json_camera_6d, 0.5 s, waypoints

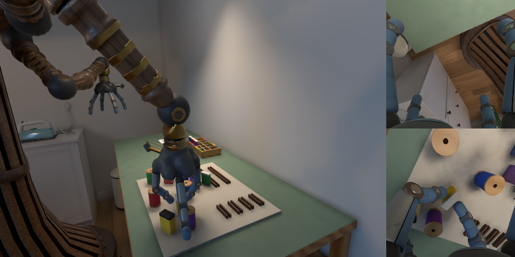R -46 211 613, 1 91 41, 98 -9 19, 24, tips 0 -22 178, 146 0 158, 0 22 179, -146 0 158. L -541 -121 1284, 5 97 24, 70 13 -70, 195, tips 0 110 179, 110 0 179, 0 -110 179, -110 0 179. Base. Camera 409, -5 -97 -24
{"right": {"position": [-0.046, 0.211, 0.613], "rotation": [-0.210, -0.402, 0.891, 0.978, -0.095, 0.187], "gripper": 0.024, "thumb": [0.000, -0.022, 0.178], "index": [0.146, 0.000, 0.158], "middle": [0.000, 0.022, 0.179], "ring": [-0.146, 0.000, 0.158]}, "left": {"position": [-0.541, -0.121, 1.284], "rotation": [0.712, -0.199, 0.673, 0.700, 0.135, -0.701], "gripper": 0.195, "thumb": [0.000, 0.110, 0.179], "index": [0.110, 0.000, 0.179], "middle": [0.000, -0.110, 0.179], "ring": [-0.110, 0.000, 0.179]}, "base": [0.000, 0.000, 0.000]}

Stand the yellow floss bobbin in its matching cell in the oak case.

{"right": {"position": [-0.045, 0.210, 0.613], "rotation": [-0.210, -0.402, 0.891, 0.978, -0.095, 0.188], "gripper": 0.000, "thumb": [0.000, -0.014, 0.179], "index": [0.145, 0.000, 0.158], "middle": [0.000, 0.011, 0.179], "ring": [-0.146, 0.000, 0.158]}, "left": {"position": [-0.541, -0.121, 1.284], "rotation": [0.712, -0.200, 0.673, 0.700, 0.134, -0.701], "gripper": 0.195, "thumb": [0.000, 0.110, 0.179], "index": [0.110, 0.000, 0.179], "middle": [0.000, -0.110, 0.179], "ring": [-0.110, 0.000, 0.179]}, "base": [0.000, 0.000, 0.000]}
